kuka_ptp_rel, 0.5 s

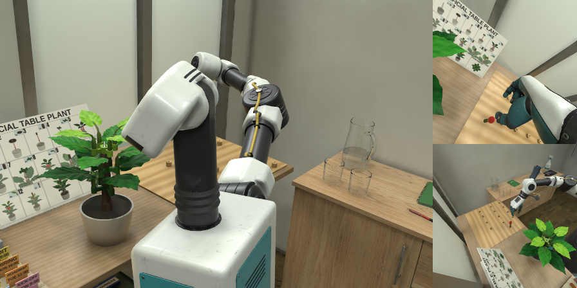R joints -12 109 47 -47 56 153, 456 -684 288, 1 3 -100, 95 -31 0, 23, tips 15 20 124, 15 73 125, 6 43 75, -10 40 66, -22 39 59. Torso joints 273. Base. Camera -237 531 823, 37 -84 -40, -90 -43 6

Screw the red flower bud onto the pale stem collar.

PTP_REL {A1 -18.53, A2 -3.78, A3 -2.33, A4 10.79, A5 -15.26, A6 -0.01}
GRIP(22.8)
